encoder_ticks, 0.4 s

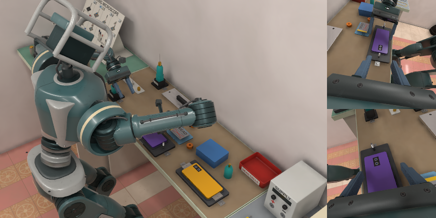R joints 103 30 -138 119 -123 3 23, 358 -1 56, 4 72 -70, 100 -6 0, 95. L joints 32 76 -45 122 -61 56 -65, 344 178 133, 0 -79 -61, -100 1 0, 50. Torso joints 330. Base. Camera -321 -1067 1203, 44 63 -64, 82 -57 0
3219,2387,478,3396,647,2079,2309,95,2408,2911,1536,3438,1355,2683,1309,50,330,0,0,2048

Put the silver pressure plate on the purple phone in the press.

2944,2437,830,3351,436,2420,2557,101,2409,2911,1537,3438,1356,2683,1309,50,329,0,0,2048
